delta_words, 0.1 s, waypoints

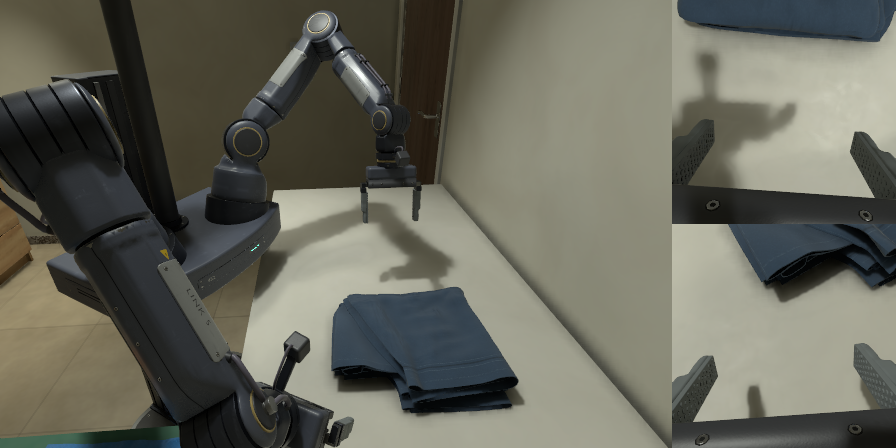R -45 502 367, 27 74 62, 91 1 -41, 110. L 126 406 810, 2 97 -24, -100 0 -7, 110. Base. Camera 1364, -1 46 89, 100 1 0

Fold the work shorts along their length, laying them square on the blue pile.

R right 46 down 19 near 4 tipaway 1 ccw 14 tipright 1 L right 1 tipaway 0 B500500500
